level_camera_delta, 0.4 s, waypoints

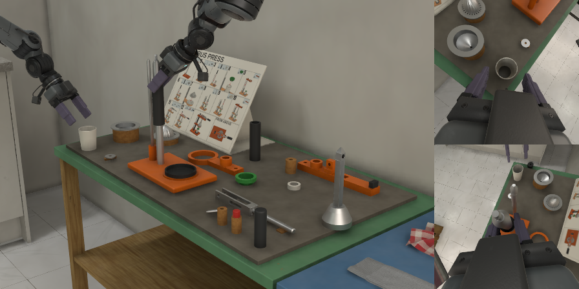R -176 427 1733, -62 74 26, 39 0 92, 32. L -454 581 1941, 59 77 -25, -39 0 -92, 75. Base. Camera 1467, 0 33 94, 100 1 0

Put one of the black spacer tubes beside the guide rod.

R499571500500500500468 L511516495 B500500500
